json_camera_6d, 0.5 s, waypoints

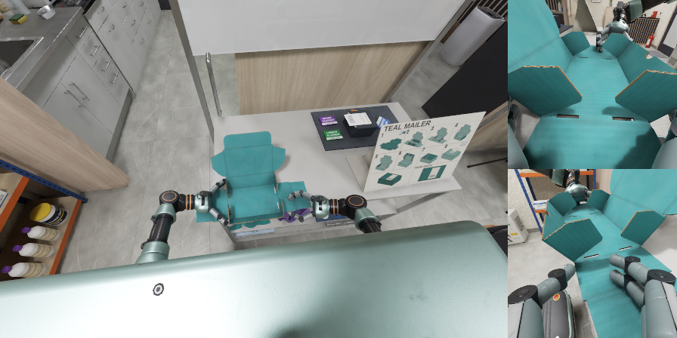R 153 150 757, -92 5 39, 15 -87 47, 44, tips 0 -31 145, 12 30 147, -12 30 146. L -94 134 767, 94 3 33, 15 86 -49, 126, tips 0 98 130, 12 -95 133, -12 -97 133. Base. Head -7 60. Camera 755, 0 -50 -87
{"right": {"position": [0.153, 0.150, 0.757], "rotation": [-0.358, -0.491, -0.794, 0.154, -0.870, 0.468], "gripper": 0.044, "thumb": [0.000, -0.031, 0.145], "index": [0.012, 0.030, 0.147], "middle": [-0.012, 0.030, 0.146]}, "left": {"position": [-0.094, 0.134, 0.767], "rotation": [0.299, -0.510, -0.807, 0.147, 0.860, -0.489], "gripper": 0.126, "thumb": [0.000, 0.098, 0.130], "index": [0.012, -0.095, 0.133], "middle": [-0.012, -0.097, 0.133]}, "base": [0.000, 0.000, 0.000], "head": [-0.121, 1.052]}

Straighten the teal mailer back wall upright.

{"right": {"position": [0.155, 0.157, 0.764], "rotation": [-0.368, -0.513, -0.775, 0.156, -0.856, 0.493], "gripper": 0.045, "thumb": [0.000, -0.031, 0.146], "index": [0.012, 0.030, 0.146], "middle": [-0.012, 0.033, 0.148]}, "left": {"position": [-0.096, 0.133, 0.763], "rotation": [0.298, -0.511, -0.806, 0.146, 0.859, -0.490], "gripper": 0.126, "thumb": [0.000, 0.097, 0.130], "index": [0.012, -0.098, 0.132], "middle": [-0.012, -0.089, 0.137]}, "base": [0.000, -0.001, 0.000], "head": [-0.121, 1.052]}
